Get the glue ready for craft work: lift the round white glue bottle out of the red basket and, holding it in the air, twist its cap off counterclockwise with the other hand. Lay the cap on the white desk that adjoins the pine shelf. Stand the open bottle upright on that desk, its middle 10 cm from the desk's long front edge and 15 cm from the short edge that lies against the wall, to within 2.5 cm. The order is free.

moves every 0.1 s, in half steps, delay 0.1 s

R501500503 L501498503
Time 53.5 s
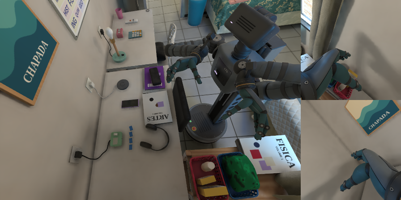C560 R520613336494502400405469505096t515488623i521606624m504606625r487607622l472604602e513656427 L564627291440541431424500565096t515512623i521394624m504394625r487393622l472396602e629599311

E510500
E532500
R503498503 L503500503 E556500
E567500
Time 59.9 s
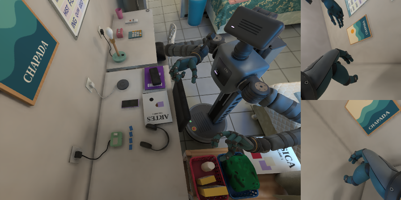C560 R520613336494502400405469505049t515515624i523579625m506578625r490540566l479539560e513656428 L546647272422485439543557430047t515484624i524422625m507422625r490459566l478461560e659661298

L499522482542486486500e503502502
L500518483539488487500e502454494
Re498500499 L500520483541488485500e498420489
L500528480547486483500
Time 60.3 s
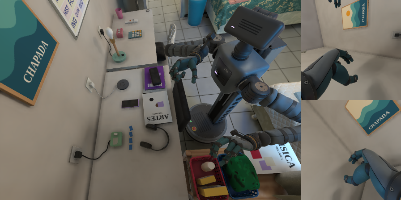C560 R520613336494502400405469505049t515515624i523579625m506578625r490540566l479539560e513656428 L546653267429515432556571457047t515484624i524422625m507422625r490459566l478461560e660661299

L499534477554486478500
L501532478551488478500
L502530484547490480500
L504528488544492480500e471414506
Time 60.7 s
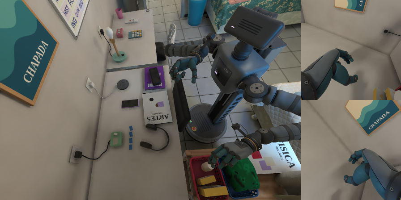C560 R520613336494502400405469505049t515515624i523579625m506578625r490540566l479539560e513656428 L546661262440551438570570490047t515484624i524422625m507422625r490459566l478461560e657642298

L504530488545494479500e458398514
L504532488548496476500e444398516
L502536491552498474500e440416511
L503540492557500473500
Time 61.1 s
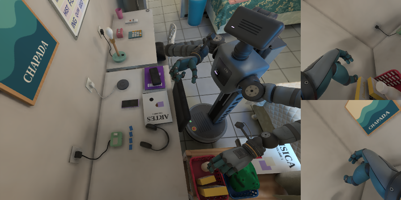C560 R520613336494502400405469505049t515515624i523579625m506578625r490540566l479539560e513656427 L547670260454579460582555516047t515484624i524422625m507422625r490459566l478461560e649621301

L508544493563504469500
L509544494564508467500e459510458
L510542497560510469500e468540442
L510536500552510474500e475554442
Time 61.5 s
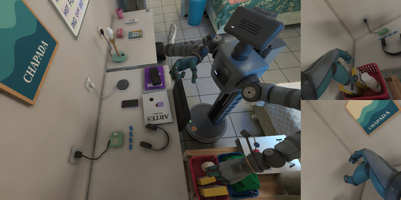C560 R520613336494502400405469505049t515515624i523579625m506578625r490540566l479539560e513656427 L548680260475597503592523531047t515484624i524422625m507422625r490459566l478461560e638615296

L509528504543508479500e478554452
L508518506528506486500e483544465
L506510505516506492500
L505504504508504496500
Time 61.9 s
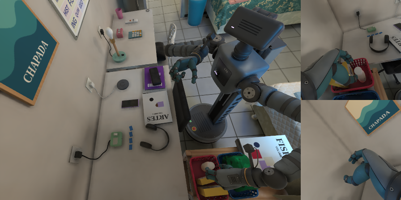C560 R520613336494502400405469505049t515515624i523579625m506578625r490540566l479539560e513656428 L550686260489594531596502529047t515484624i524422625m507422625r490459566l478461560e634626286

hold
hold
L500498503
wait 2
R502500504
R504498505 L502498504
hold
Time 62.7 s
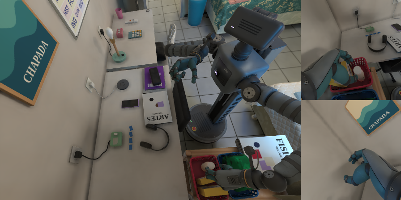C560 R520613336494502400405469505049t515515624i523579625m506578625r490540566l479539560e513656428 L551686261491594533596500528047t515484624i524422625m507422625r490459566l478461560e633627285

hold
R502500504
hold
L501504506
L500512507
L499522512e504522491
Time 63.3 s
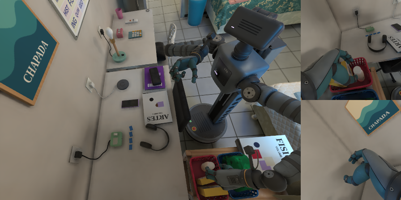C560 R520613336494502400405469505049t515515624i523579625m506578625r490540566l479539560e513656428 L550686261490594533596500528047t515484624i524422625m507422625r490459566l478461560e633627285

L498534513e506528489
L498538513e504532488
L499538512
L500530507
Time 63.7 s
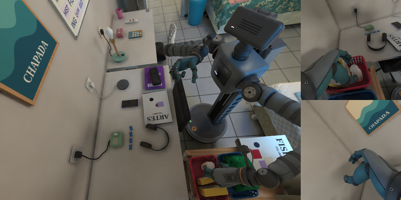C560 R520613336494502400405469505049t515515624i523579625m506578625r490540566l479539560e513656428 L550693263491594533596500528047t515484624i524422625m507422625r490459566l478461560e634632283

L501520506
L501510506
hold
hold
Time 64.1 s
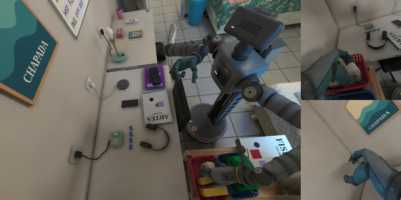C560 R520613336494502400405469505049t515515624i523579625m506578625r490540566l479539560e513656428 L549698264490594533596500528047t515484624i524422625m507422625r490459566l478461560e634634282

Lt500497500i500502500m500502500
Lt500494500i500505500m500505500
hold
Lt500496500i500505500m500505500
Lt500496500i500504500m500505500
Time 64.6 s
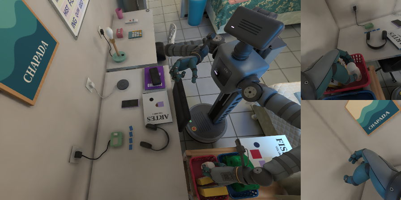C560 R520613336494502400405469505049t515515624i523579625m506578625r490540566l479539560e513656428 L549698264490594533596500528038t515479624i524426625m507426625r490459566l478461560e634634282

Li500504500m500505500
Lt500497500i500504500m500505500
Lt500496500i500504500m500505500
Li500504500m500505500
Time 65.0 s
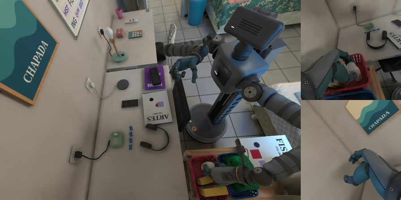C560 R520613336494502400405469505049t515515624i523579625m506578625r490540566l479539560e513656428 L549698264490594533596500528030t515476624i524431625m506432625r490459566l478461560e634634282

Lt500501500i500502500m500505500
Lt500499500i500501500m500501500
Lt500491498i500503499m500502499r500500499l501500499
Lt501483496i499506498m499504498r500500497l501500497
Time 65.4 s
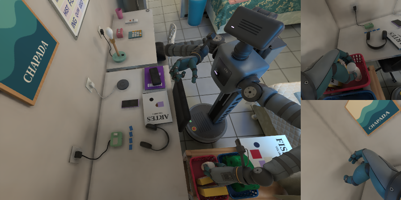C560 R520613336494502400405469505049t515515624i523579625m506578625r490540566l479539560e513656428 L549698264490594533596500528027t515477625i524433625m507436626r490459566l478461560e634634282

Lt501481495i499508498m499507497
Lt502484496r500500497
Lt502484496i499509498m500508497r500500497l501500498
Ll501500498
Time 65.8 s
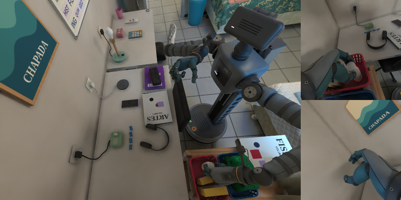C560 R520613336494502400405469505049t515515624i523579625m506578625r490540566l479539560e513656428 L549698264490594533596500528023t515472624i524433625m506436625r490460563l479461557e634634282

Lr500500497l500500498
Lr500500497l500500498
hold
Lr500499497l500499498e504518495
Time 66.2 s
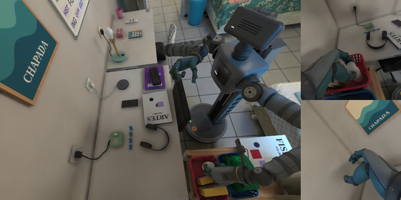C560 R520613336494502400405469505049t515515624i523579625m506578625r490540566l479539560e513656428 L549698264490594533596500528023t515472624i524433625m506436625r490460560l479461555e634634282

Le509530494
Le505528494
Lr499499499l500499498e506528495
Le506532495
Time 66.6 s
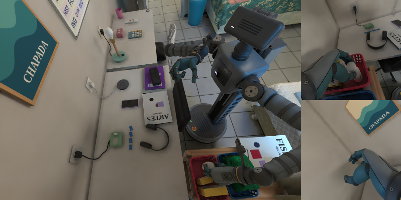C560 R520613336494502400405469505049t515515624i523579625m506578625r490540566l479539560e513656428 L549698264490594533596500528023t515472624i524433625m506436625r490459557l479460553e636638282

Le504530495
Lr500499499e501526496
Le501526496
Le501528496
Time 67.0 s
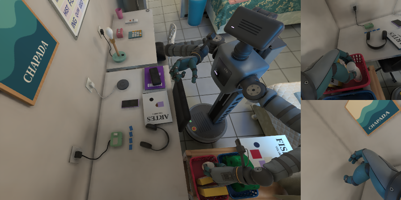C560 R520613336494502400405469505049t515515624i523579625m506578625r490540566l479539560e513656428 L549698264490594533596500528023t515472624i524433625m506436625r490458557l478459551e637644281

Le502528497
hold
Le498522496
Le498528496
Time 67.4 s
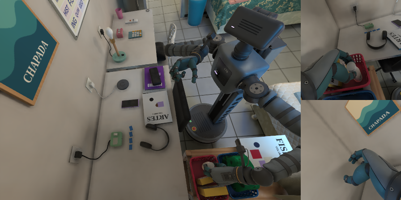C560 R520613336495502400405469505049t515515624i523579625m506578625r490540566l479539560e513656428 L549698264490594533596500528023t515472624i524433625m506436625r490458556l478459551e638649281

Le500524497
Le498520496
Le497520498
hold
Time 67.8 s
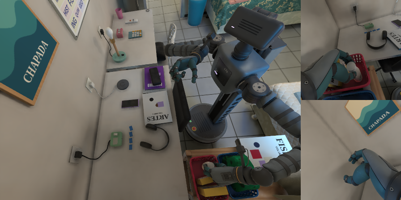C560 R520613336494502400405469505049t515515624i523579625m506578625r490540566l479539560e513656428 L549698264490594533596500528023t515472624i524433625m506436625r490458556l478459551e638654281

hold
hold
hold
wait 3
R502498504499500502500 L502492501
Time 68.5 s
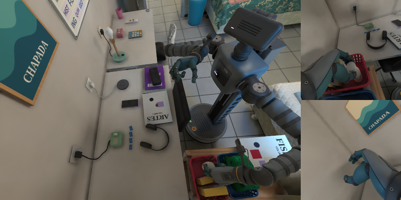C560 R520613336494502400405469505049t515515624i523579625m506578625r490540566l479539560e513656428 L549698264490594533596500528023t515472624i524433625m506436625r490458556l478459551e638656281

R501496506496498502500 L502484501
R500496507495498504500 L500466503
R500494510491498506500 L502448504
R499490512488496509500 L502428504
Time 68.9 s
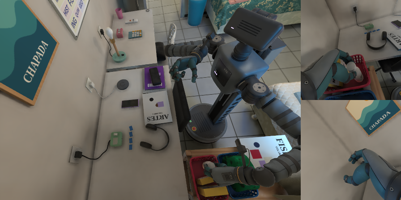C560 R520613336495499400405468505049t515515624i523579625m506578625r490540566l479539560e513658428 L550695264491594533596500528023t515472624i524433625m506436625r490458556l478459551e638656280

R498490513487496511500 L500412503
R497490515486496512500 L498406503500498500500
R498488516483494513500e504526518 L494412505500494500500e463506483
R498488516485494514500 L484430508500486500500t501485496i498510497r500499500l500499500
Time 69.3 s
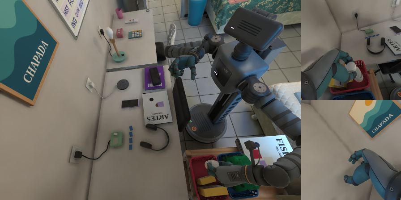C560 R520610338499490401408461505049t515515624i523579625m506578625r490540566l479539560e514663431 L549677264490594533596500529023t515472624i524433625m506436625r490458556l478459551e635655279

R498490516487496515500 L474452511500478500500
R499490519484496515500 L468476513500470500500
R499490519485494517500 L461490516500466500500
R499490519487496518500 L458496516500464500500e476494492
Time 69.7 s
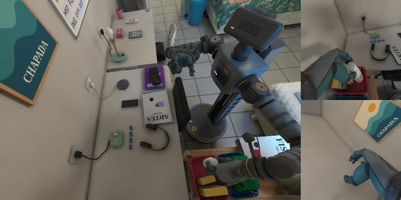C560 R519608341503480402412453506049t515515624i523579625m506578625r490540566l479539560e515669435 L545667265486594532591500541023t515472624i523433625m506436625r490457556l478458551e628655276

R500492520487496518500 L458498516500464500500e473492493
R503494520487496518500 L460498518499462502500
R500496520489498519500 L460500518499462502500e464488491
R500498520491498518500 L461504516500462500500e458486494
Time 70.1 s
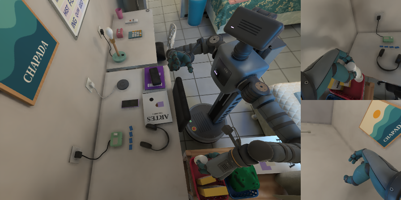C560 R519606345511471405420441509049t515515624i523579625m506578625r490540566l479539560e517676438 L534666268477594525575500567023t515472624i523433625m506436625r490457556l478458551e623654275

R501498518491498518500e509516504 L461506516502462501500e461472496
R503500520492498521500e512532501 L461506516502462501500
R504502518492498521500e515540493 L458506516499456502500
R501504518493498520500e516536492 L458510516497456500500
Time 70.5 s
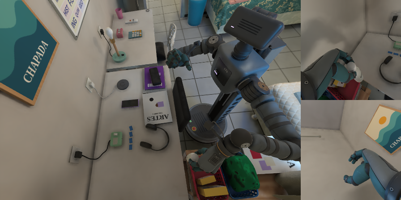C560 R519605349517467407429430512049t515515624i523579625m506578625r490540566l479539560e519682440 L525668271472594520556499583023t515472624i523433625m506436625r490457556l478458551e615650274

R501504518496498519500e516534492 L464516516500460500500
R503506517497500520500e517534490 L465520514502462501500
R504508515498500523500 L467524515500462500500
R504510515499500522500 L468526513500462500500
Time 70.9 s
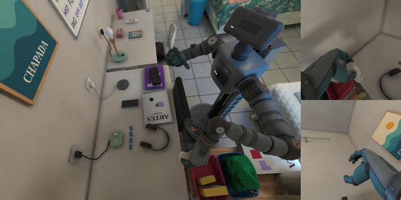C560 R519607352523467408441421514049t515515624i523579625m506578625r490540566l479539560e523689439 L516672273467594509527500596023t515472624i523433625m506436625r490457556l478458551e603643274

R502512514499500522500 L469530515500464500500
R502512514502502521500 L471534513500464500500e435480521
R502514514502502521500 L473540513502462501500e432486525
R501516513503502522500 L473542513500462503500e431498526
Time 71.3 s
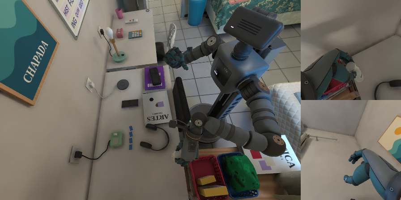C560 R520610354528472408455412514049t515515624i523579625m506578625r490540566l479539560e526695436 L509679275466594500499500600023t515472624i523433625m506436625r490457556l478458551e588639278

R500518510505502521500 L475550514499464502500e430510528
R500516510506502519500 L477554511500464500500e433514530
R501514508505502516500 L480558510500464500500
R501512508505502514500 L483558510500466500500
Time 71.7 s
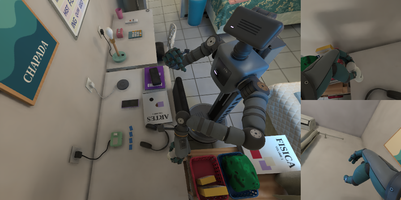C560 R519613356530478407468406512049t515515624i523579625m506578625r490540566l479539560e529698435 L503689277467594491475500597023t515472624i523433625m506436625r490457556l478458551e574640283

R502510507503502510500 L486554509500470500500
R501506506502502507500 L490540507500478500500
R502504504502500504500 L496524505499486502500
L500510503
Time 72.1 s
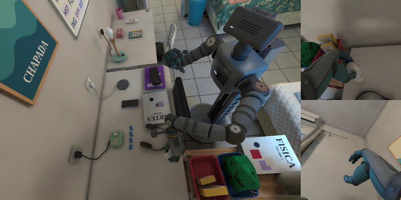C560 R519616357530484406477403509049t515515624i523579625m506578625r490540566l479539560e529698436 L500701278470594483452500588023t515472624i523433625m506436625r490457556l478458551e564646289

hold
hold
hold
L500502503500500497500
